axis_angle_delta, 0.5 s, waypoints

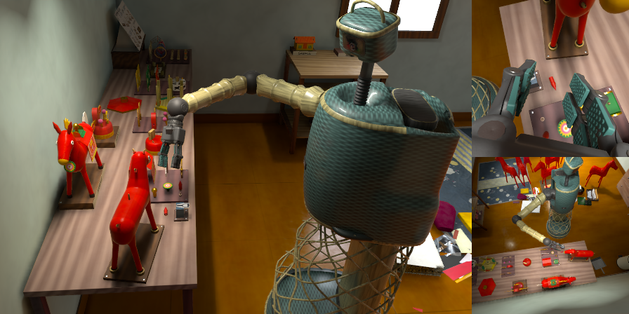R 730 -78 201, 6 62 -78, 92 -34 -20, 50. Base. Camera 408 1312 1153, 3 -84 -54, -100 -7 4

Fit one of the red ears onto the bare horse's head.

position: 0.2 0.7 -1.6; rotation: -0.05 0.34 -0.94 25.5
base: 0.0 0.0 0.0
